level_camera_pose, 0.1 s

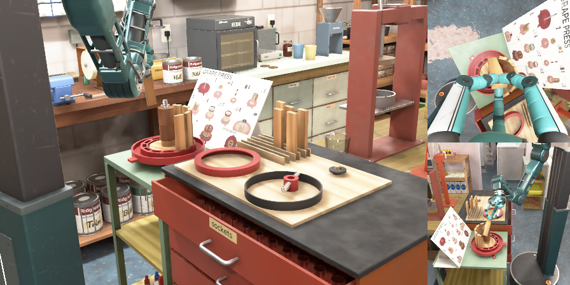R -227 258 1515, 22 89 41, 97 -14 -21, 8, tips 0 -9 148, 7 4 148, -17 10 153. Base. Camera 481, -1 32 95, 100 4 0
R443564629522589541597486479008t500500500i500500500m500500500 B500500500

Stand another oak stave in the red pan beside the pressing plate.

R444574632519592533598483491000t500504499i492495495m518489490
